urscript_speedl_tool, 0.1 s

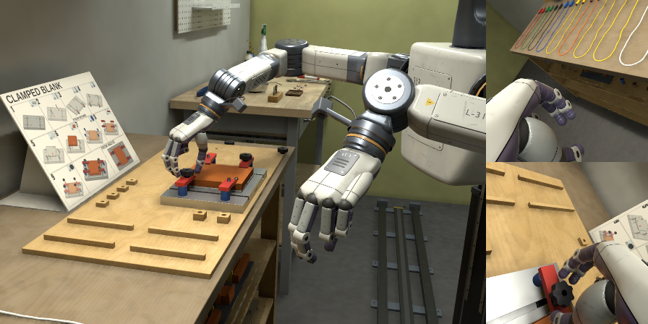R -124 408 1289, -4 100 -2, -87 -4 -49, 41, tips 12 19 124, 25 74 126, 5 76 125, -10 42 58, -22 41 53. L 111 328 704, -4 100 -1, 73 4 68, 32, tips 15 -23 124, 23 -70 126, 6 -70 125, -10 -40 66, -22 -39 59. Base. Camera 494, 1 29 96, 100 -3 0

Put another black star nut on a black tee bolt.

speedl(in_tool([0.000, 0.000, 0.000, 0.00, 0.00, 0.00]), a=5) # right
rq_move(148) # right
set_thumb([0.000, 0.000, 0.000]) # right
set_index([0.000, 0.000, 0.000]) # right
set_middle([0.000, 0.000, 0.000]) # right
set_ring([0.000, 0.000, 0.000]) # right
set_little([0.000, 0.000, 0.000]) # right
speedl(in_tool([0.000, 0.000, 0.000, 0.00, 0.00, 0.00]), a=5) # left
rq_move(171) # left
set_thumb([0.000, 0.000, 0.000]) # left
set_index([0.000, 0.000, 0.000]) # left
set_middle([0.000, 0.000, 0.000]) # left
set_ring([0.000, 0.000, 0.000]) # left
set_little([0.000, 0.000, 0.000]) # left
set_base([0.000, 0.000, 0.00])
